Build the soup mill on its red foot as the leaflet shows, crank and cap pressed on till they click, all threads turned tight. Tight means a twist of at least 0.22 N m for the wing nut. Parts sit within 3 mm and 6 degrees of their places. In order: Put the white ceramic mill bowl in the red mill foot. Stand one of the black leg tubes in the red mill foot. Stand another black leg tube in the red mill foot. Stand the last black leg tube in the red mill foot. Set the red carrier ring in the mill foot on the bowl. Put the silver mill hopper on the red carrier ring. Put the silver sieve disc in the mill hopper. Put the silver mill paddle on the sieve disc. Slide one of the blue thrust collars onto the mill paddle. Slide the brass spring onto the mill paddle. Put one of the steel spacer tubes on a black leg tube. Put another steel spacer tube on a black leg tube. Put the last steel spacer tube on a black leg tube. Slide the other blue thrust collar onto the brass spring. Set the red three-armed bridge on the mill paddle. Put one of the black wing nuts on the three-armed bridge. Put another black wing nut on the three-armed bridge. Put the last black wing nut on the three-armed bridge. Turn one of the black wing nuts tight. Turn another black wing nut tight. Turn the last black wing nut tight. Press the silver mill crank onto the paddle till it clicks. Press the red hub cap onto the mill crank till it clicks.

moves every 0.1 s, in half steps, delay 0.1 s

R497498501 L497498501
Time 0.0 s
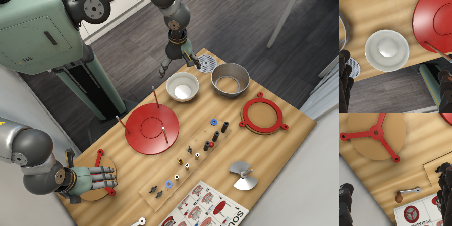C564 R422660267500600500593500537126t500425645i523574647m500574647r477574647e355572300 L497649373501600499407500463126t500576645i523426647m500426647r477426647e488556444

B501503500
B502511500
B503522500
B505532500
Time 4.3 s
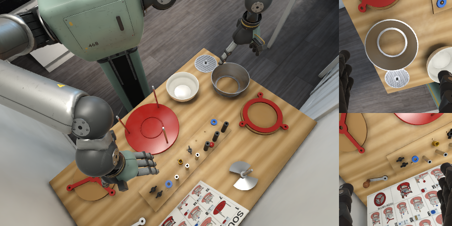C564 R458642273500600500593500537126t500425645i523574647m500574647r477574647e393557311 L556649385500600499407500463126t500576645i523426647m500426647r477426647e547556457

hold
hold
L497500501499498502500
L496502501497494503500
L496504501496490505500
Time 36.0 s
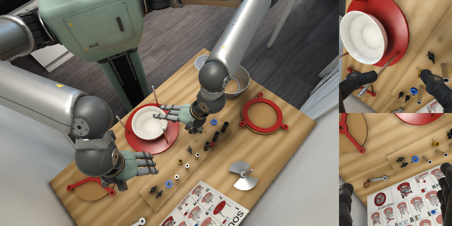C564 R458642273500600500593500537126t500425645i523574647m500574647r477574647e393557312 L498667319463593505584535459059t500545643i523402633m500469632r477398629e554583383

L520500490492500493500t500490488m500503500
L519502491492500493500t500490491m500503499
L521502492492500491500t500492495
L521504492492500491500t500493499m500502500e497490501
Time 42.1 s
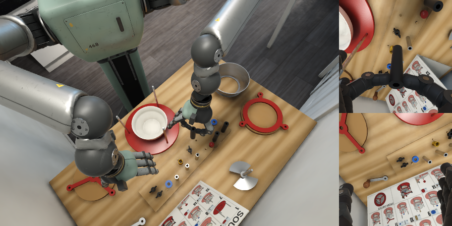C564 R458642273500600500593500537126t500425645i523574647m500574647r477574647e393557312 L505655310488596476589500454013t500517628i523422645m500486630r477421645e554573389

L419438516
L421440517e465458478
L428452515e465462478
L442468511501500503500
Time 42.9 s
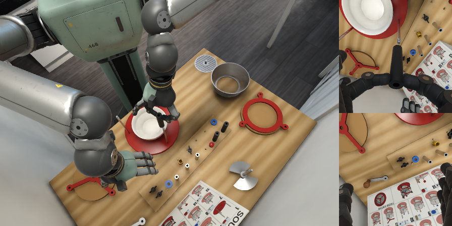C564 R458642273500600501593500537126t500425645i523574647m500574647r477574647e393557312 L479637315486596476588501453013t500517628i523422645m500486630r477422645e544562383

hold
hold
L497500501
L497504501
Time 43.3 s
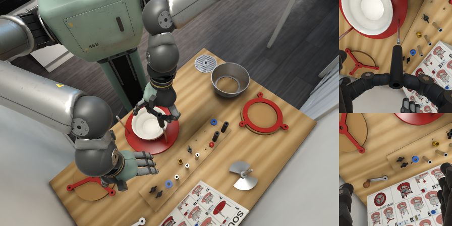C564 R458642273500600500593500537126t500425645i523574647m500574647r477574647e393557312 L479637315485596476588502453013t500517628i523422645m500486630r477422645e544562383

L499508502
L499510502
L499510502
L499510502
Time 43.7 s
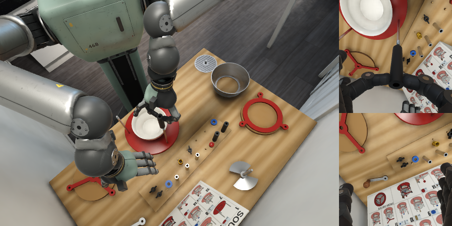C564 R458642273500600500593500537126t500425645i523574647m500574647r477574647e393557312 L480639315485596476588502453013t500517628i523422645m500486630r477422645e544563382

L497510501
L497510501
L497508501
L499508502
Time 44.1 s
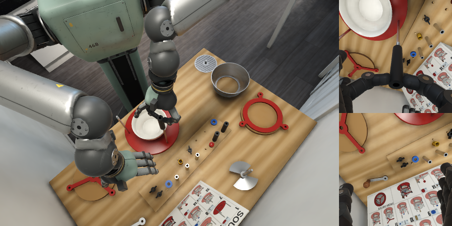C564 R458642273500600500593500537126t500425645i523574647m500574647r477574647e393557312 L480642315485596476588502453013t500517628i523422645m500486630r477422645e545564382

L499510502
L499510502
L497510503
L497510503
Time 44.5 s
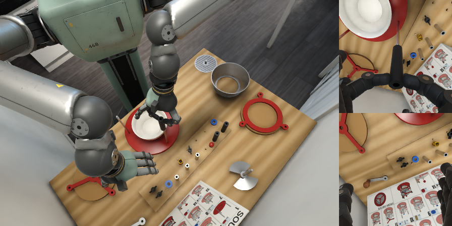C564 R458642273500600500593500537126t500425645i523574647m500574647r477574647e393557312 L480644315485596476588502453013t500517628i523422645m500486630r477422645e545565381

L497506501
L497502501
hold
hold
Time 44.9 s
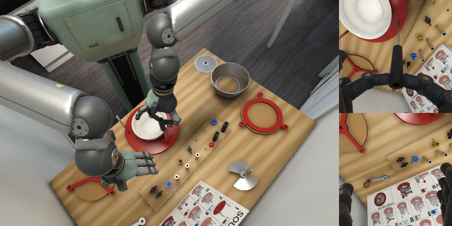C564 R458642273500600500593500537126t500425645i523574647m500574647r477574647e393557312 L480646315485596476588502453013t500517628i523422645m500486630r477422645e545566381

L499502502
L499520502496500501500
L499540502493500502500
L499554504492500504500e515532499
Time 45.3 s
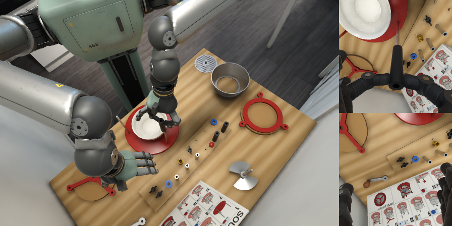C564 R458642273500600500593500537126t500425645i523574647m500574647r477574647e393557312 L480649315485595474588501453013t500518628i523422645m500486629r477422645e546567380

L501560503490500505500e518536502
L501562503490500505500
L499562504490500505500
L499560502491500503500
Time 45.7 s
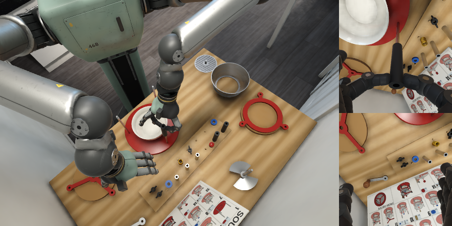C564 R458642273500600500593500537126t500425645i523574647m500574647r477574647e393557312 L480664315481593467588501453013t500518629i523422645m500486629r477422645e551578381

L499562502491500503500
L499560502490500505500
L501562503492500506500
L501560503492500506500e513546506
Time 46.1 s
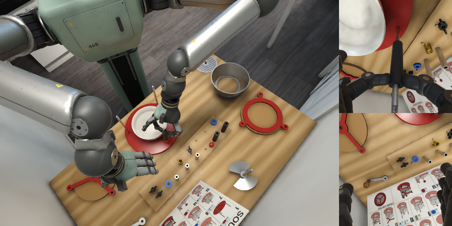C564 R458642273500600500593500537126t500425645i523574647m500574647r477574647e393557312 L480676315479590462588501453013t500518629i523422645m500486629r477422645e554586381

L501560503491500503500
L501552503491500503500
L501542503492500504500
L502522501
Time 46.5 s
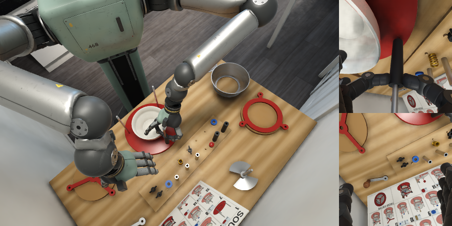C564 R458642273500600500593500537126t500425645i523574647m500574647r477574647e393557312 L480690314476586456588501453013t500517629i523422645m500486630r477422645e557598383

L501508503
hold
hold
Lt500496498m500508496
Lt500499499m500503499
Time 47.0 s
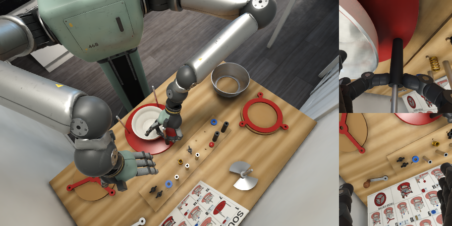C564 R458642273500600500593500537126t500425645i523574647m500574647r477574647e393557312 L481691314476586455588501453014t500517629i523422645m500486630r477422645e557599383

Lt500501500m500500501
Lm500499500
Lt500501500
Lt500502500m500500499
Lt500504500i500498499m500497499r500498499
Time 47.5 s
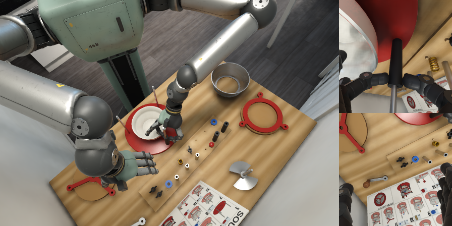C564 R458642273500600500593500537126t500425645i523574647m500574647r477574647e393557312 L481691315476586455588501453017t500518629i523422645m500484630r477422645e557599383

Lt500507500i500491496m500493500r500491495
Li500487493m500491500r500486492
Li500486492m500494500r500484490
Li500487491m500498500r500485490
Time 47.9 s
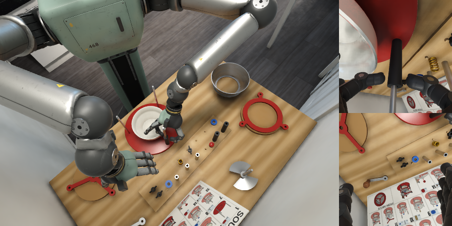C564 R458642273500600500593500537126t500425645i523574647m500574647r477574647e393557312 L481691315476586455588501453029t500524629i523413640m500477630r477412640e557599383

Li500489492r500490492
L497494501i500491493m500500501r500493495
L503478511
L510460522r500497497
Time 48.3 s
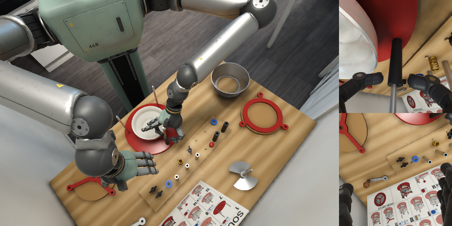C564 R458642273500600500593500537126t500425645i523574647m500574647r477574647e393557312 L481690315476586456588501453032t500526628i523400631m500476630r477400631e557599383

L525454527501504498500
L540460525503508497500e518472548
L563476520508514496500e522480557
L584494514510520495500e522492562
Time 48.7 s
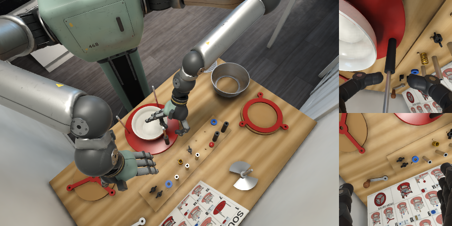C564 R458642273500600500593500537126t500425645i523574647m500574647r477574647e393557312 L488681320475587458586500449032t500526629i523398630m500476631r477398629e561593392

L596502514511524493500e518498556
L596502514509524492500e514498548
L594502513509524492500e508496534
L596502514509524490500
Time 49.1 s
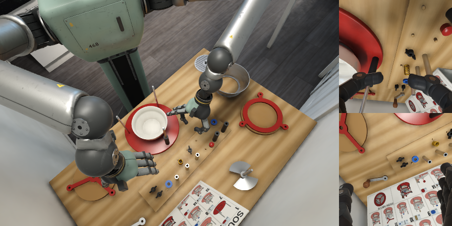C564 R458642273500600500593500537126t500425645i523574647m500574647r477574647e393557312 L509682323473591469576500435032t500526629i523398630m500476631r477398629e565592405

L594500513507524490500
L594500513507522490500
L591502512507522490500
L582502511507522490500e497486491
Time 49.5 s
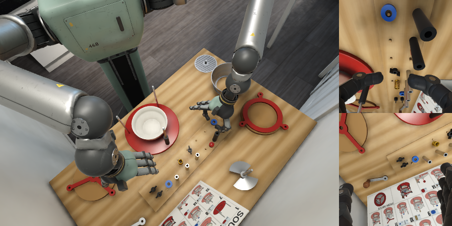C564 R458642273500600500593500537126t500425645i523574647m500574647r477574647e393557312 L533683327475595480561500421032t500526629i523398630m500476631r477398629e566591411

L564500510505516491500
L546498506502512492500
L523498505
hold
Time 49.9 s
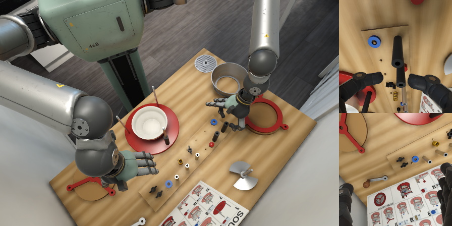C564 R458642273500600500593500537126t500425645i523574647m500574647r477574647e393557312 L544683328477596485554499416032t500526629i523398630m500476631r477398629e566590410

L497498501501500498500
hold
L496500501
L495510503
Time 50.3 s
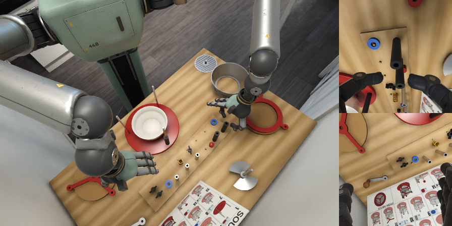C564 R458642273500600500593500537126t500425645i523574647m500574647r477574647e393557312 L545683328478596485553499415032t500526629i523398630m500476631r477398629e566590410

L495520503501500498500
L496528501
L496528501
L497528501
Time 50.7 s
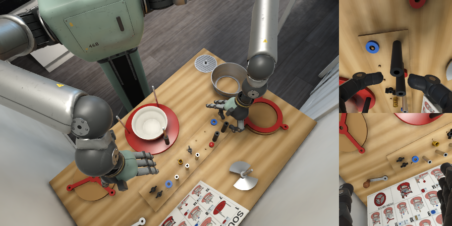C564 R458642273500600500593500537126t500425645i523574647m500574647r477574647e393557312 L544689328479597486553499415032t500526629i523398630m500476631r477398629e566592408

L497524501
L497514501
hold
hold
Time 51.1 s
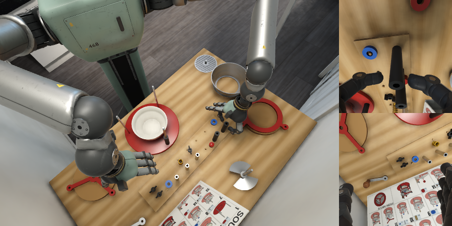C564 R458642273500600500593500537126t500425645i523574647m500574647r477574647e393557312 L544693328479597486553499415032t500526629i523398630m500476631r477398629e566593408

Lt500498501m500502500
Lt500495501m500506500
Lt500492500m500509500
Lt500489500m500511500
Lt500500499m500502499r500501501
